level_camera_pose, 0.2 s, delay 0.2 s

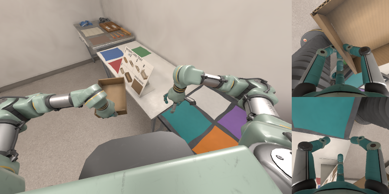R 159 503 324, -1 100 0, -96 -1 -29, 60, tips 0 -38 147, 33 19 147, -33 19 146. L -204 515 273, -4 98 20, -17 -20 96, 3, tips 0 15 146, 5 -4 146, -5 -4 145. Base. Head -10 52. Camera 1500, 0 79 61, 100 0 0
R540626331499600500404499471060t500500500i500500500m500500500 L449629318496598520483480596003t500500500i500500500m500500500 B500500500 E500500

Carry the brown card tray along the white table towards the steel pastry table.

R539626332499600500404499471060m499500500 L448629319497598520483480596031t500474483i469519470m530518471 B536553500
